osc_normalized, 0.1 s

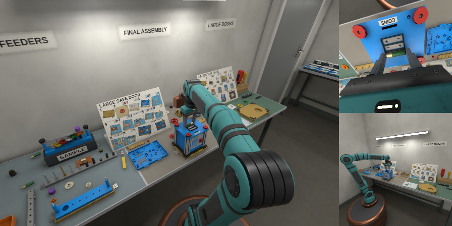R 363 -234 173, 0 0 -100, 21 98 0, 55. Base. Camera -91 412 771, 57 -60 -56, -72 -69 1

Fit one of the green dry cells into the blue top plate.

[0.000, 0.001, 0.005, 0.000, 0.000, 0.000, -0.16, 0.000, 0.000, 0.000]
